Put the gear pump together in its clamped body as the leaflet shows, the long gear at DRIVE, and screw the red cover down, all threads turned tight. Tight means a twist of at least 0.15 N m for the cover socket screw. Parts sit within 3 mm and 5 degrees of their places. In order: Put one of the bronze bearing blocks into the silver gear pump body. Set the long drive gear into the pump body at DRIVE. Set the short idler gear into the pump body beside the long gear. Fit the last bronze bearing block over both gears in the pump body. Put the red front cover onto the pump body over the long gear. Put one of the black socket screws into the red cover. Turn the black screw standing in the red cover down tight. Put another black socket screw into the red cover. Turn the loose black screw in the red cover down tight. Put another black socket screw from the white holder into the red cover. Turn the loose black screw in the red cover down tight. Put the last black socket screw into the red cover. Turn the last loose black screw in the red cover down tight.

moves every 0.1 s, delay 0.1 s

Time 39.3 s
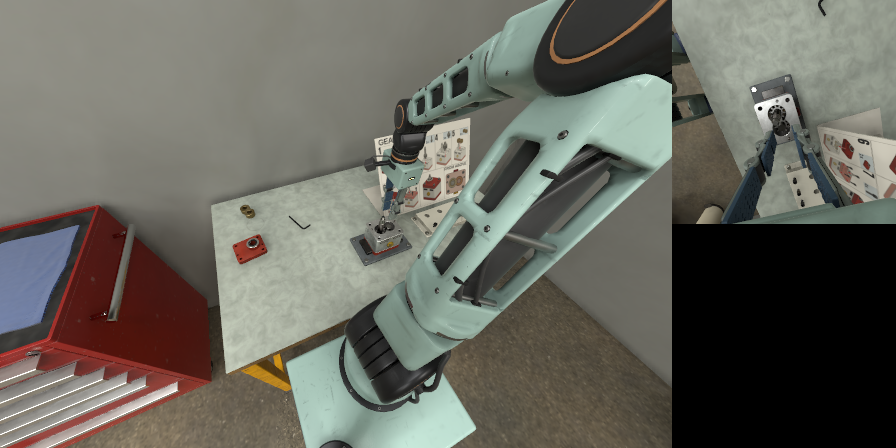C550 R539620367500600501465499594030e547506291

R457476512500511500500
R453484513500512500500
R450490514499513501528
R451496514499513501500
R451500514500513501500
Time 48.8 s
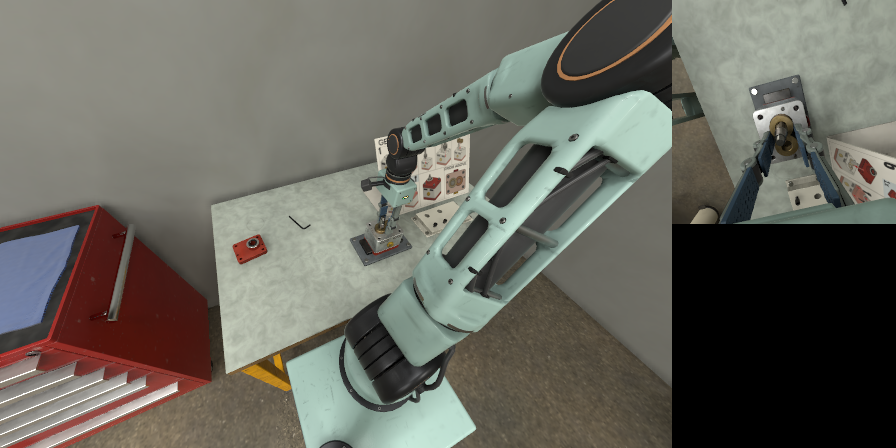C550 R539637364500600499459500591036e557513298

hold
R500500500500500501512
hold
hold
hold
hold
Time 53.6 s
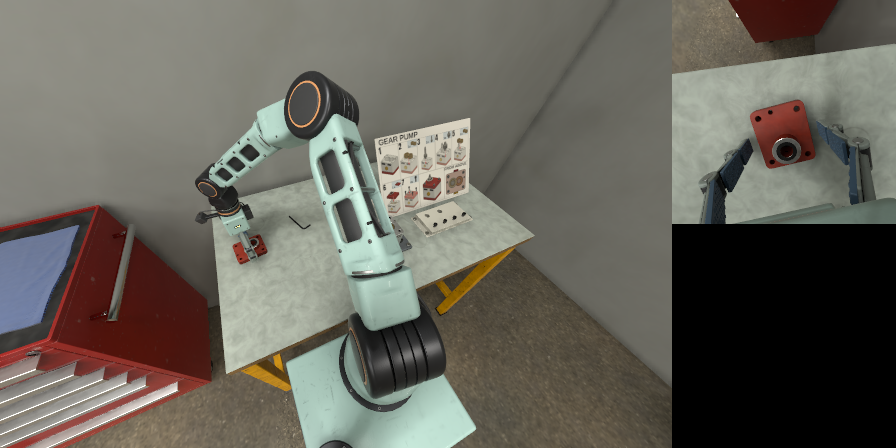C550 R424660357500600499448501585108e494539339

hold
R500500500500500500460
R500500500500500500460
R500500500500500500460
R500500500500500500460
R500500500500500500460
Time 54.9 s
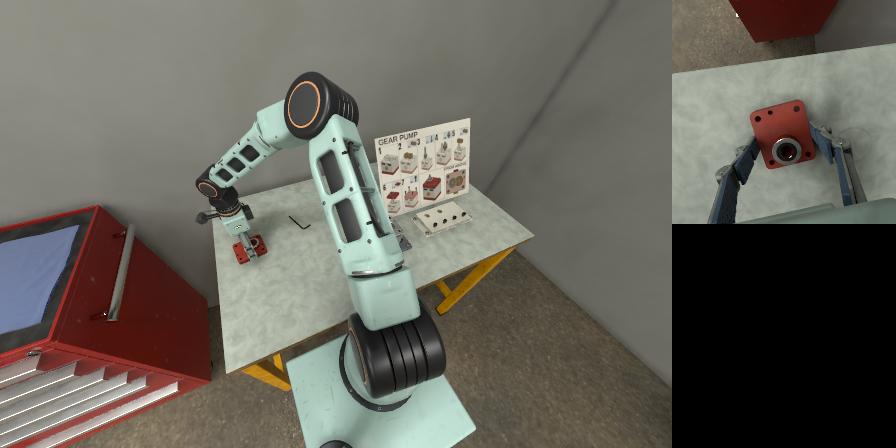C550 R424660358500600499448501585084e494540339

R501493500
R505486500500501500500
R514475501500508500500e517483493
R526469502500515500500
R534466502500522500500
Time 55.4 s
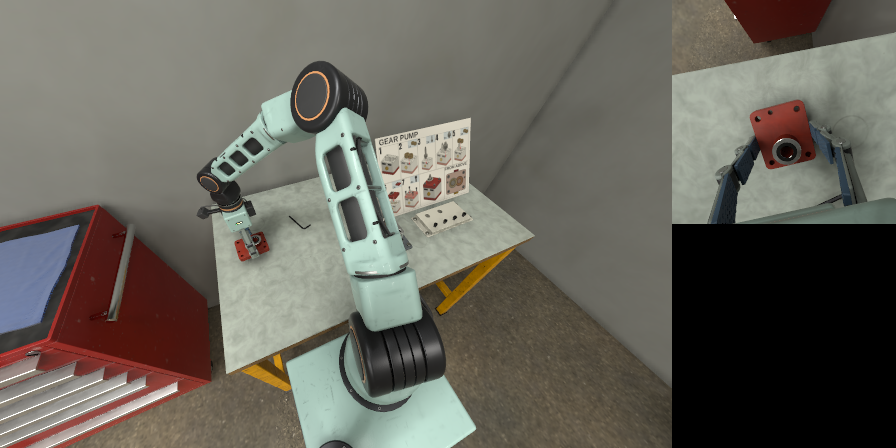C550 R429654358500600499455501589084e498536337

R536470502500527500500
R536475502500530500500
R536479502500532499500
R535480502500533499500
R534481502500534499500
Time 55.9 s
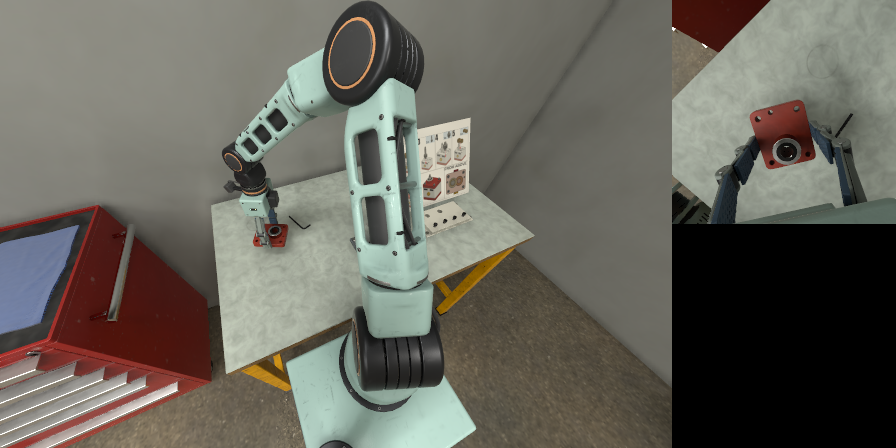C550 R448641359499600499508501600084e511521325

R535482502500536499500
R535482501500536500500e513484477
R535483501500536500500e512486477
R535484502500537499500
R534484502500537499500
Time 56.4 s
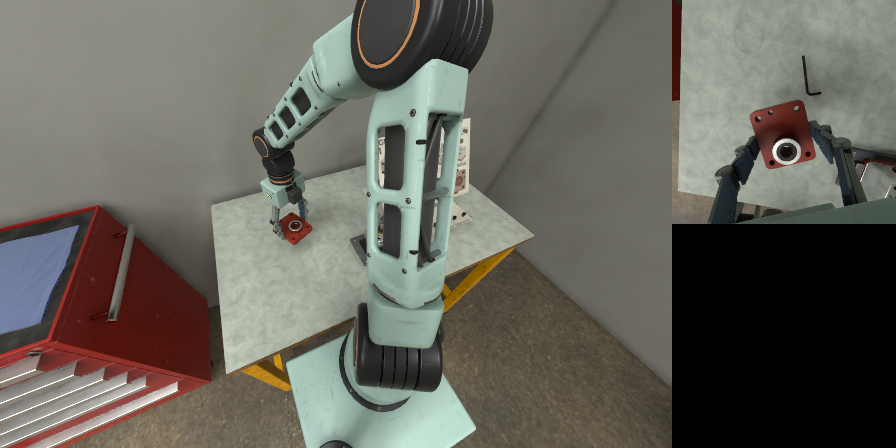C550 R467633360499600499570501572084e518511312

R533484502500536500500
R533485501500536500500
R534485501500537499500
R534485501499536499500
R536485502500537499500
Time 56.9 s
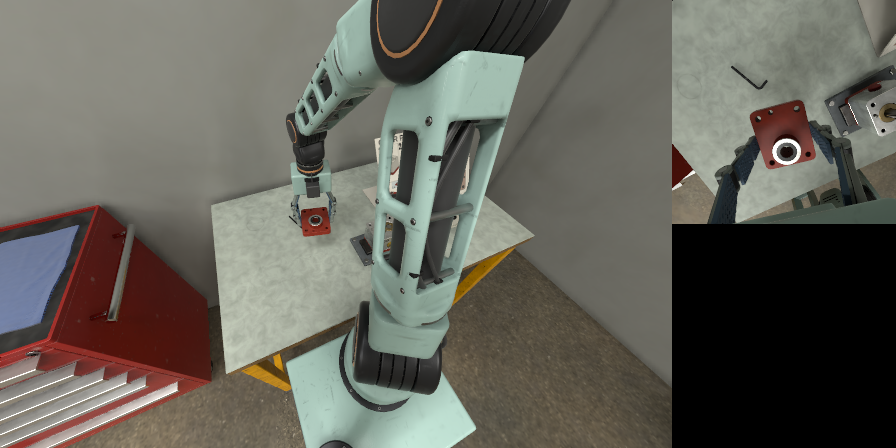C550 R485626361499600499600501510084e520505299

R536486502500536500500
R536486502500535500500
R537486502500534499500
R538486502500533499500
R539487502500532499500
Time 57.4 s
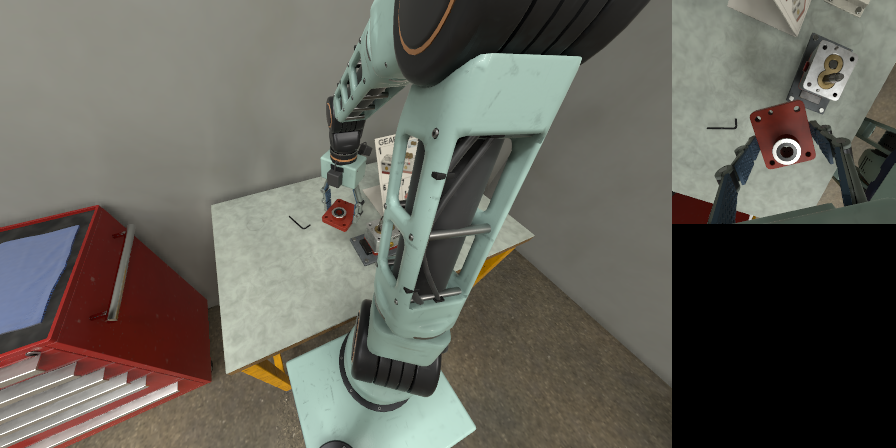C550 R505620362499600499583500444084e521502291

R540487502500530500500
R542487502500528500500
R544488501500525499500
R543492502500517499500
R538495502500508500500
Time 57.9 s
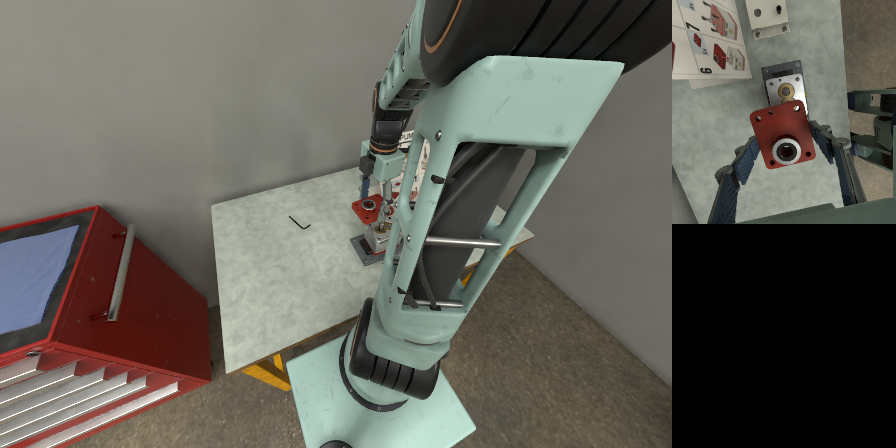C550 R528615364499600499544500410084e524501287

R528502501
R517507500
R506508500
R501506500
hold
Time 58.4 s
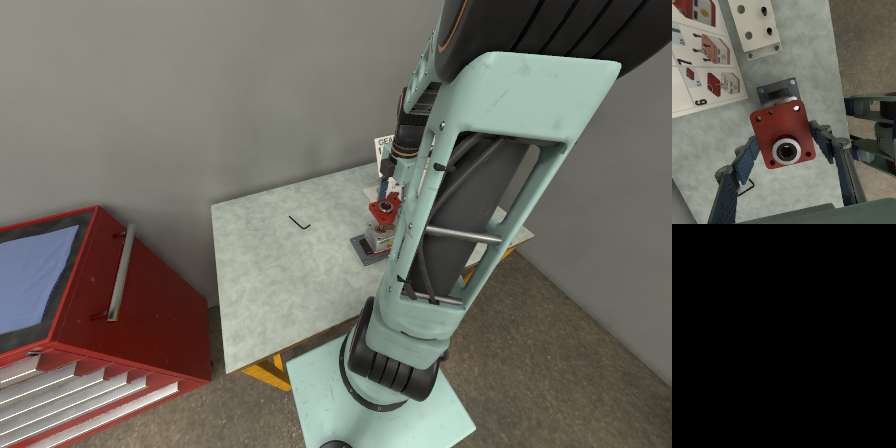C550 R539618364499600499540500409084e527502290

R500499499
R500497500
hold
R500498500
R500504499
R500511499
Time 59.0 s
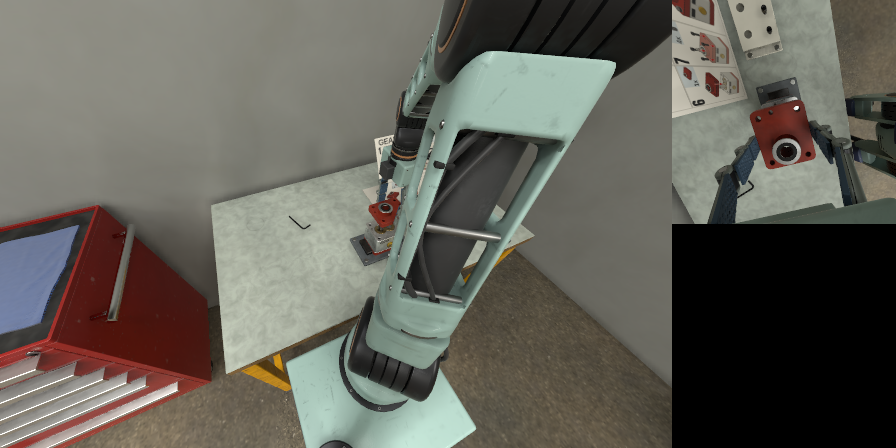C550 R539620364499600499541500409084e527503291

R500515500
R500516500501501499500e507504509
R500515499e506503508
R500513499e504504509
R499512500
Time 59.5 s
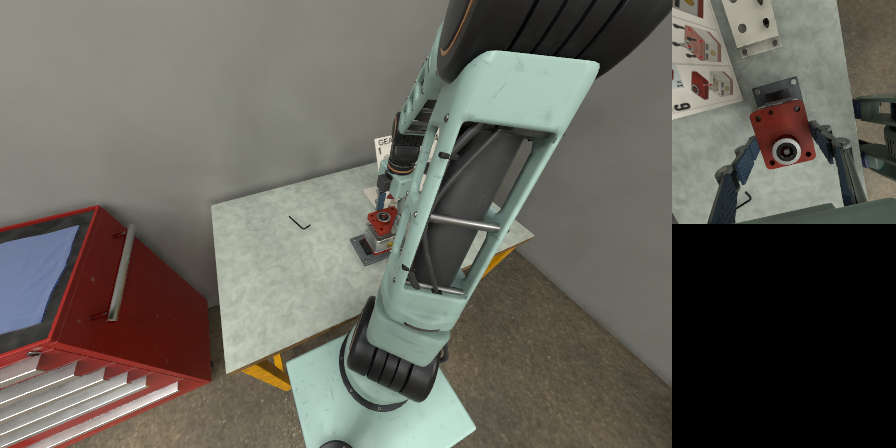C550 R539630364500600500540500408084e530504296

R499512499
R500511499
R500507499
R500502500
hold
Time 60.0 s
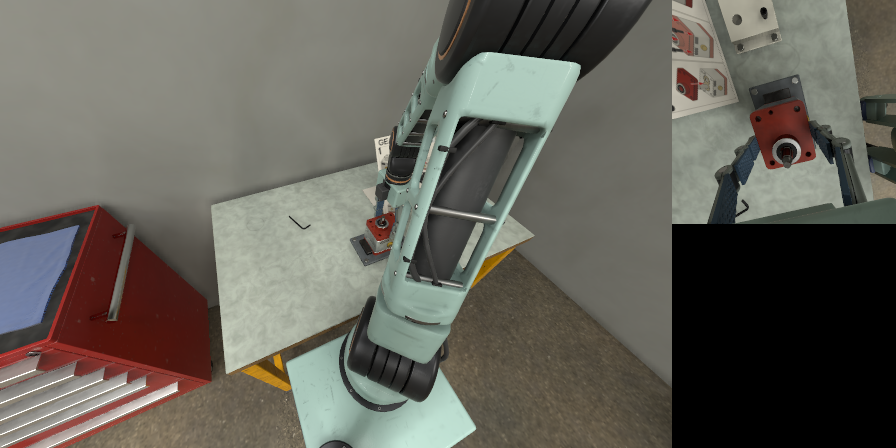C550 R539637364500600500540500408084e531506300

hold
R500502500500499500516
hold
hold
R500500499
hold
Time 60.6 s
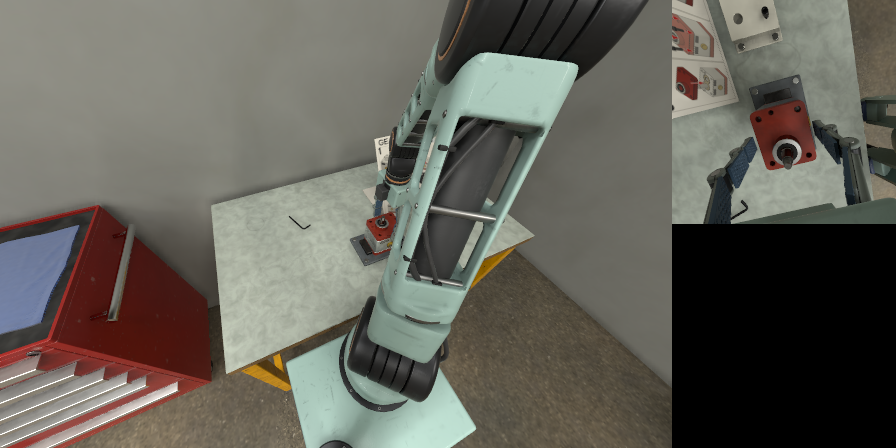C550 R539637364500600500540500409100e531506301

hold
hold
hold
R500493500
R501486501
R509481503500497500500
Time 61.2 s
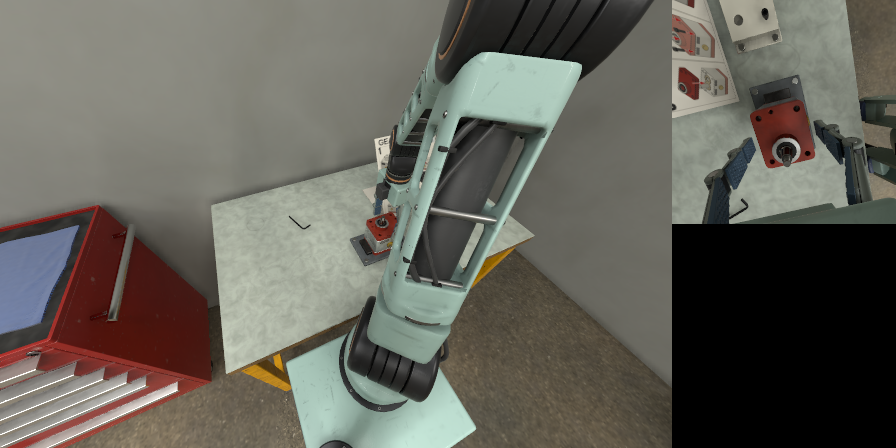C550 R539635364500600500540500409100e531506300

R518481506500493500500
R529485509500484501500
R536491512500474500460
R538497512500469500460
R538500512500465500460
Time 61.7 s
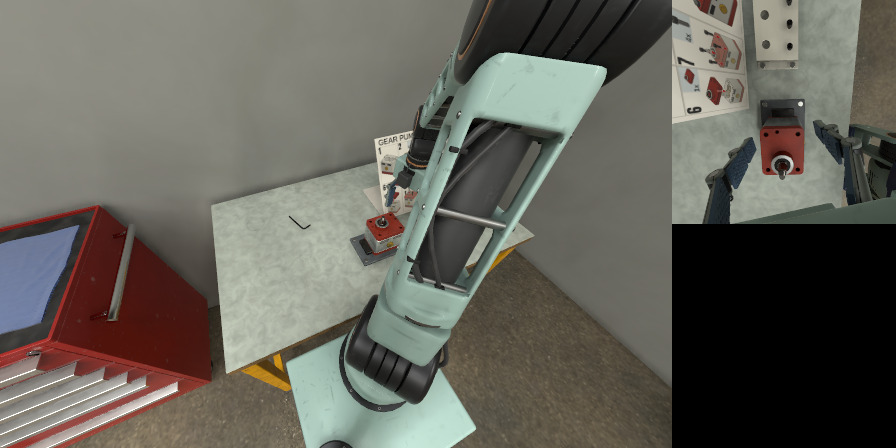C550 R552627369499600501566501424094e534506298

R537503512500464500460
R534505511500464499460
R534507511500463499465e526513509
R534509511500463499500e529515509
R535513511500464500500
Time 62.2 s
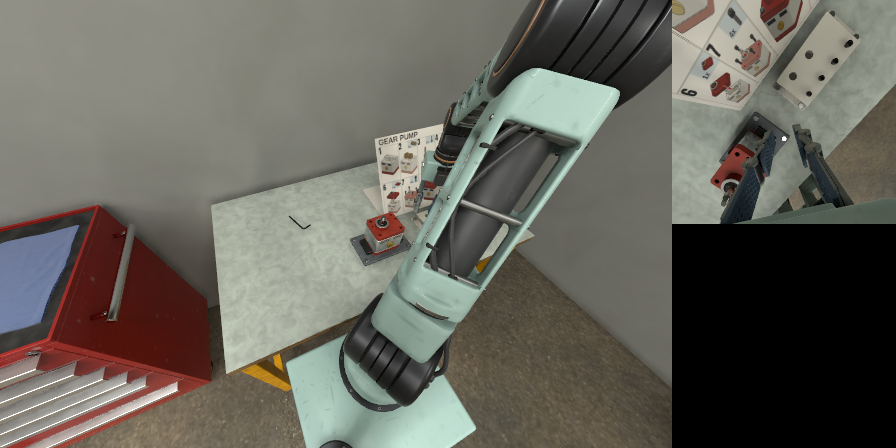C550 R572630375499600500599501483027e547512305

R533516511501466500500
R531521510501470499500
R527525508501475499500
R519528506500485499500
R511527504500494500500
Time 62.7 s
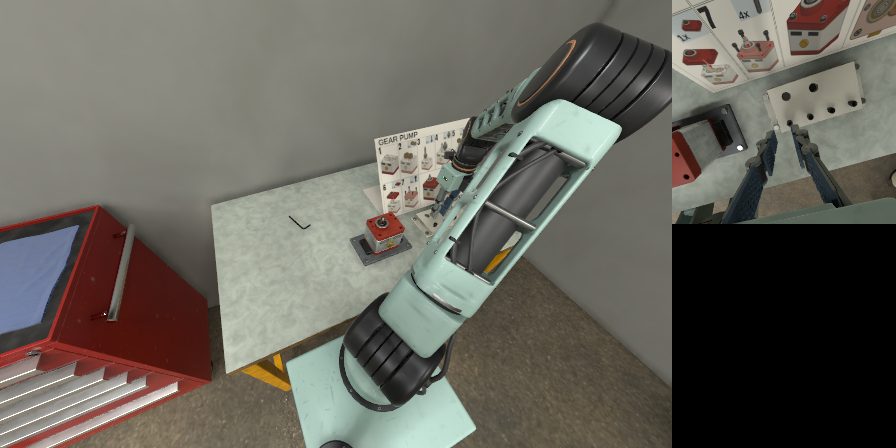C550 R588641381499600500593501538027e563522310

R503520502
R501512500501500499500
R500505499
hold
R500500500
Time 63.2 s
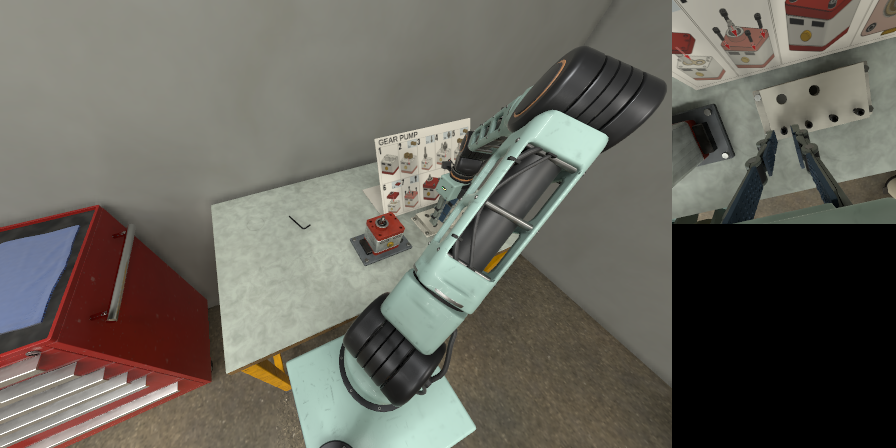C550 R590649381499600500592501540027e566527314

hold
R500501501
R500505500
R499509500
R499510500
R500508500
R500504500
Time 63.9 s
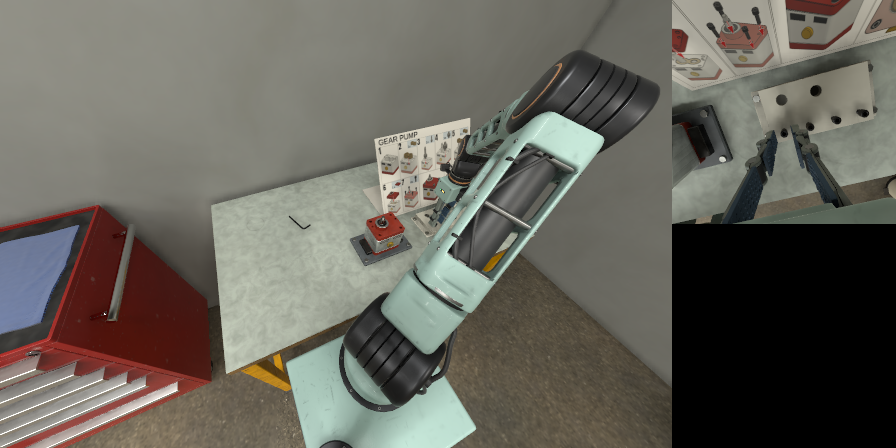C550 R590652381499600500592501540027e567529315

hold
hold
R500500500500500500473
hold
hold
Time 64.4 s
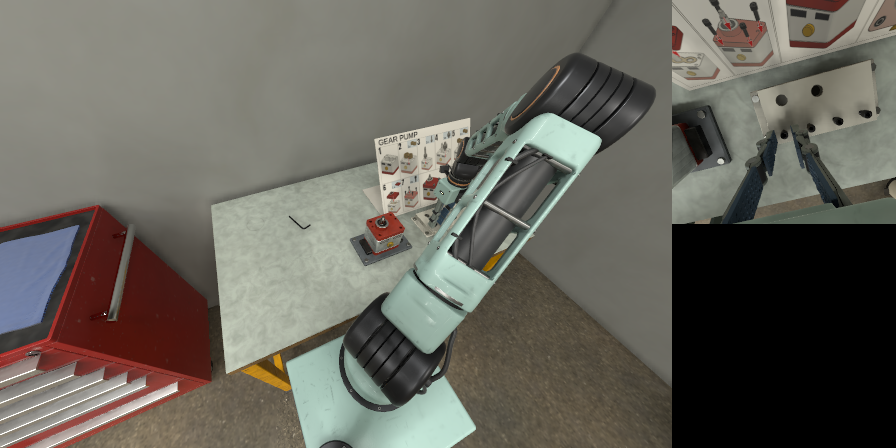C550 R590653381499600500592501540025e567529315

hold
hold
hold
hold
hold
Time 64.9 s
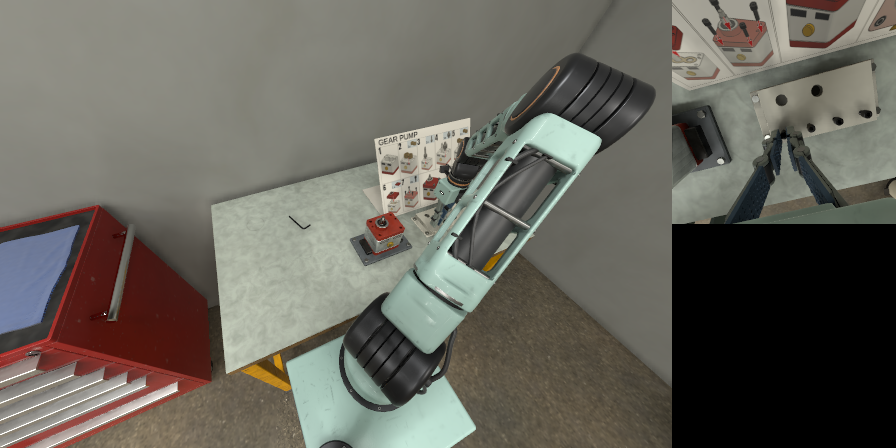C550 R590653381499600500592501540011e567529315

R500494500
R499486500
R496477498500498500500
R492472495500493500500
R486471492500483500500
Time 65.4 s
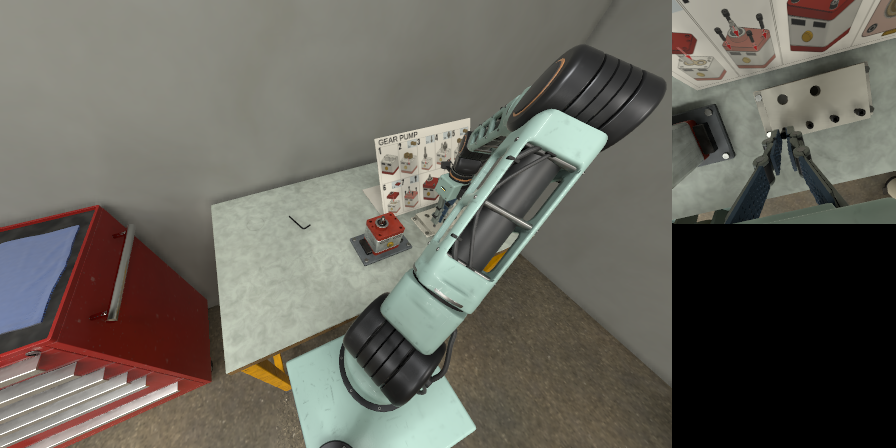C550 R589647381499600500591500541010e565526313

R481473490499472500500
R478476490499465500500
R478479489500464500500e495487480
R478482489500463500500
R479483489499461500500
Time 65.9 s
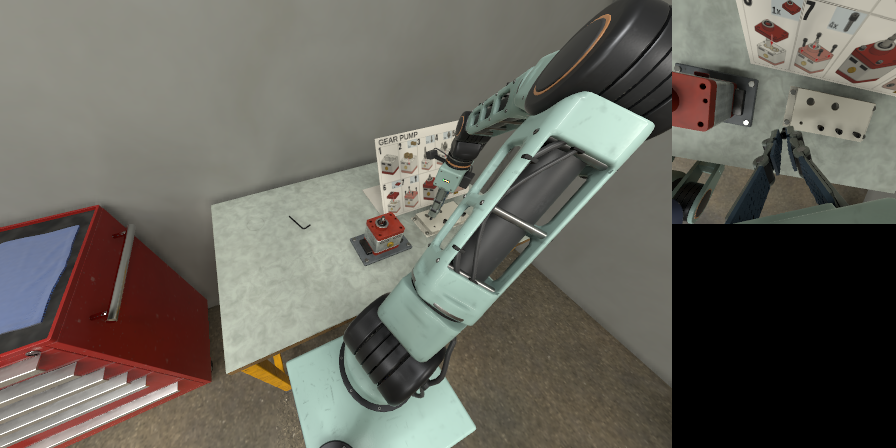C550 R579633376500600500559500581010e560517303

R478484490499461501500
R478485490499461501500
R477485489500461500500
R476485488500461500500
R475487487499464500500e492491483
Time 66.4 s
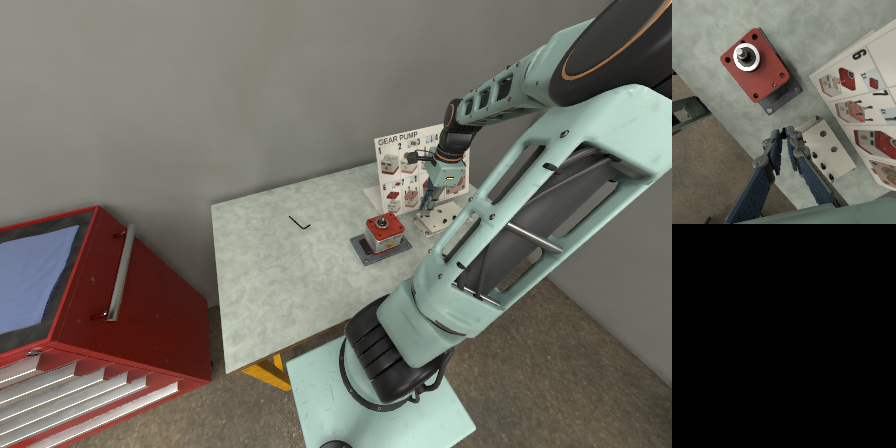C550 R567624370500600500489500599010e556511294

R474488487499466501500
R474491487500473501500
R476496488500481500500
R482505491499490500500
R488513494
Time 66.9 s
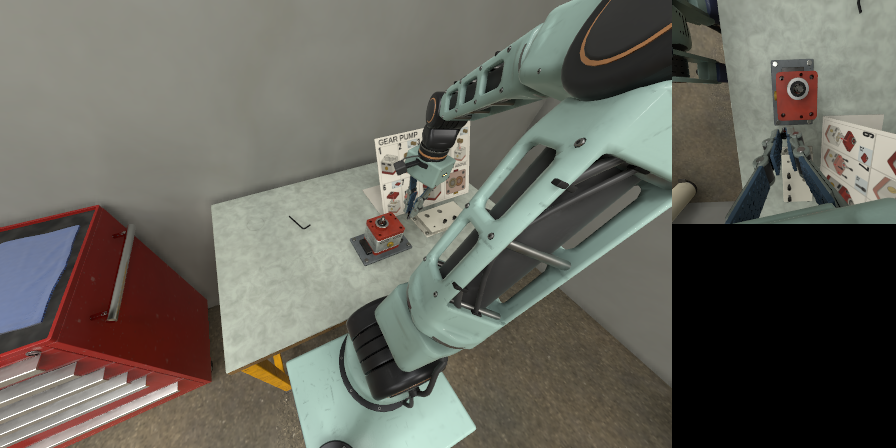C550 R554619363500600501438500578010e549506286

R494514498500500501500
R499510500
R500505500
hold
hold
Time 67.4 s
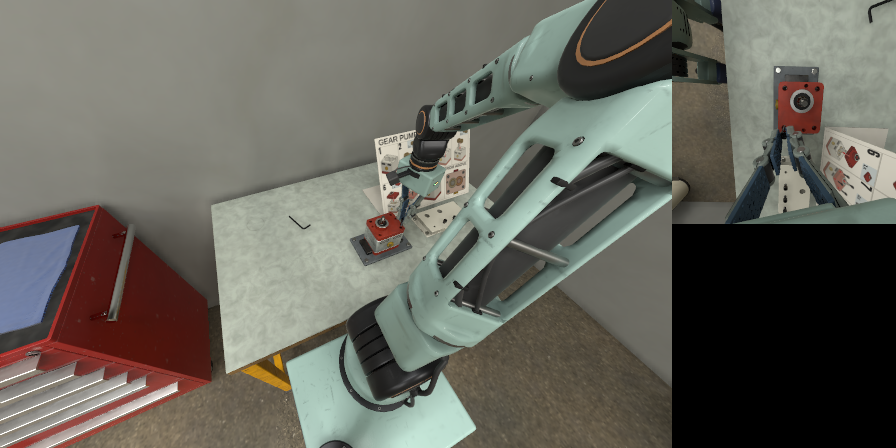C550 R550624361500600500436500577010e550506287

hold
R501505500
R501510500
R500513500
R500513500
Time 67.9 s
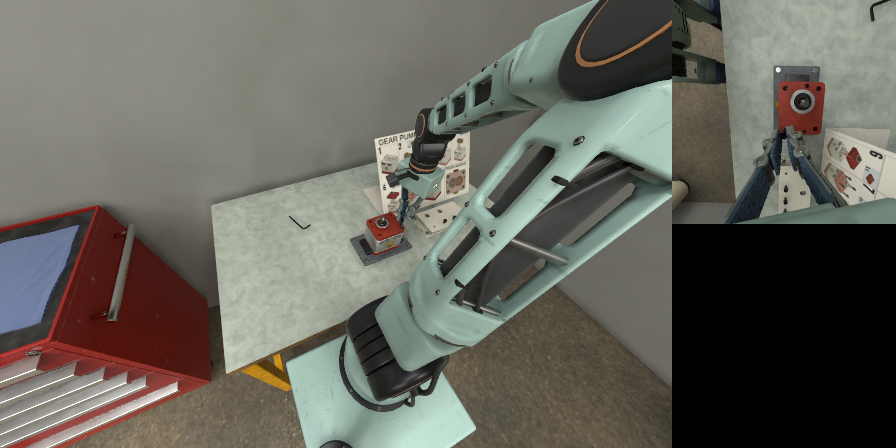C550 R550626361500600500436500577010e551507288

R500511500
R500509500
hold
hold
R500501500
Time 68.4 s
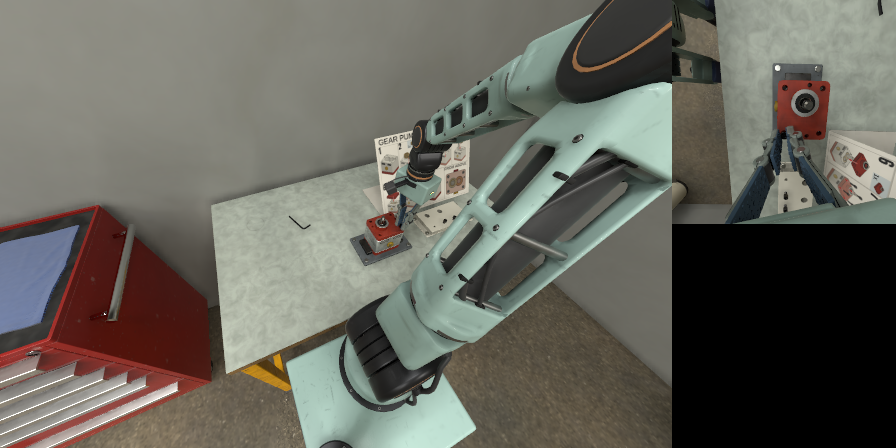C550 R550631361500600500436500577010e553509291

hold
R500501500500501500500
R500501500500508501500
R501502500500519501500
R501502500499536500500
R501502500499551500500
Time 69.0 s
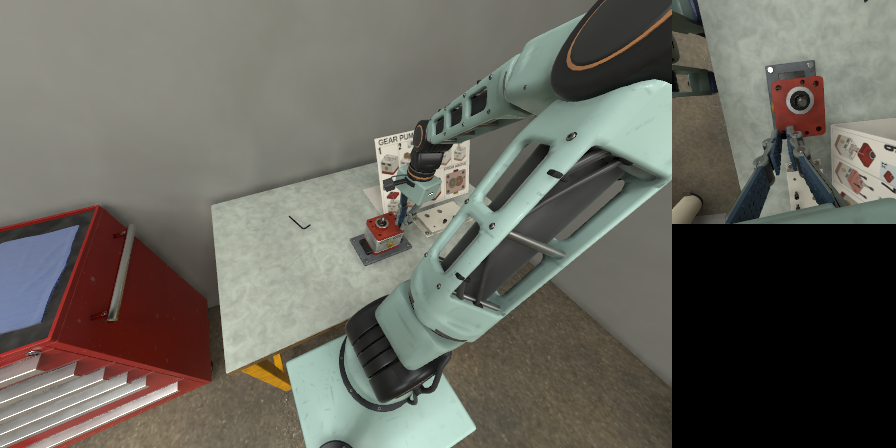C550 R550631362499600500453499588010e552508291

R501501500500558500500
R501501500500560499500e488497503
R501501500499560499500
R501501500500560500500
R501501499500560500500
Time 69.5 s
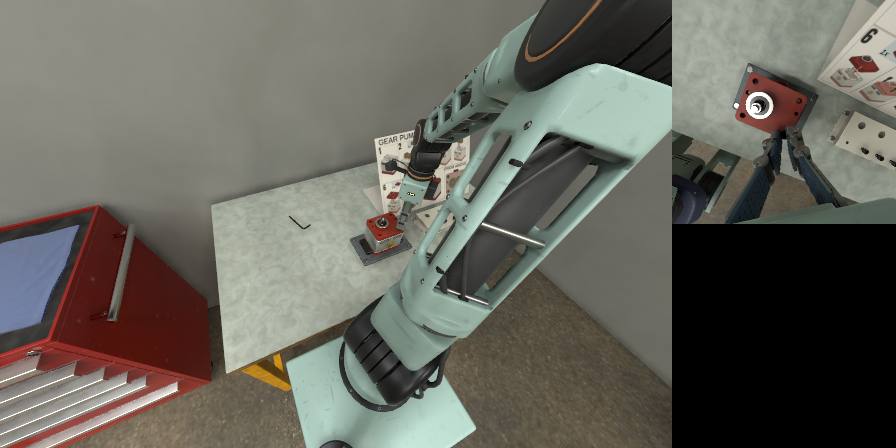C550 R550631362499600500555501583010e545507293

R501501499500560500500
R501501499500559500500
R501501499499559500500
R501501499499559500500
R501501499500559500500
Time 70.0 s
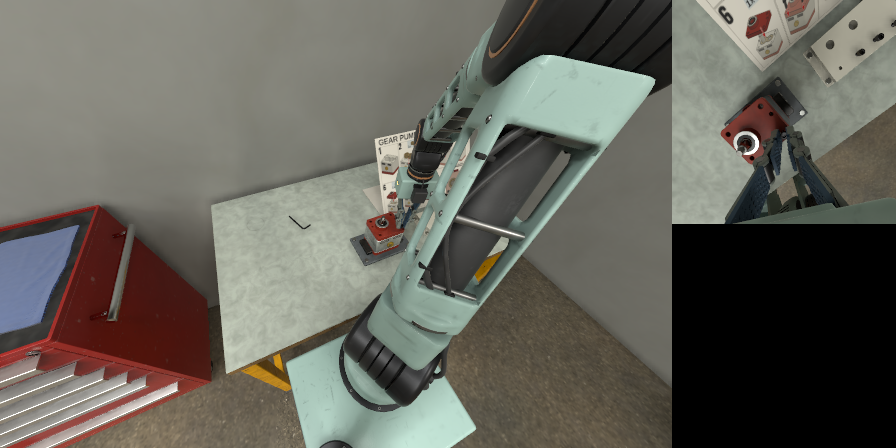C550 R551631361499600500599501487010e539505295

R501501499500560500500
R500501499500559500500e496500502
R500501499500560500500
R500501499500559500500
R500501499500559500500
